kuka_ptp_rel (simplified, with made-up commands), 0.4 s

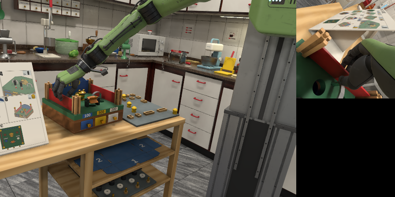R joints -41 68 61 6 60, 254 -705 924, 1 -35 -94, 99 -13 6, 15, tips 15 32 124, 24 62 125, 7 62 125, -10 40 66. Torso joints 877. Base. Camera 853 68 1225, -82 -50 -28, -55 83 12

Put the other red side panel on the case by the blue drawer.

PTP_REL {A1 -5.77, A2 5.58, A3 2.20, A4 0.40, A5 7.35}
GRIP(47.4)
SET_thumb({thumb_x -0.3, thumb_y -19.1, thumb_z -0.6})
SET_index({index_x 0.0, index_y 12.1, index_z 0.0})
SET_middle({middle_x 0.0, middle_y 12.1, middle_z 0.0})
SET_torso({t1 -2.6})
